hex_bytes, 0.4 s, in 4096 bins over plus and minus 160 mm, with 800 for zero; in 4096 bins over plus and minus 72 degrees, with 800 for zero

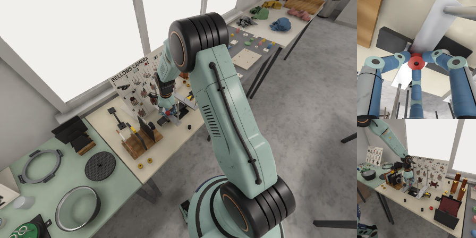R -63 687 515, 0 100 0, 73 0 69, 24, tips 0 -19 146, 17 10 146, -18 10 146. Base. Camera 771, 0 83 56, 100 0 0

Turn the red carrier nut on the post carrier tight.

8027FE8088027FE74CD5F80077583488983883E77386A84A800800800
